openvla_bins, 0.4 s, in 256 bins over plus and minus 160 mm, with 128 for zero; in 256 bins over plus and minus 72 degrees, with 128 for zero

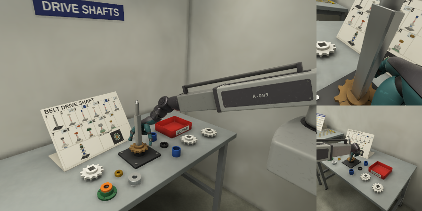R -93 180 961, -13 99 -2, -92 -12 38, 93, tips 15 -10 122, 24 103 119, 6 105 123, -9 32 78, -18 32 70. Base. Camera 560, -1 -94 -33

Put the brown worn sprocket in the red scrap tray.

128 144 133 128 128 128 255 128 128 128 128 128 128 128 128 128 128 128 128 128 128 128 128 128 128
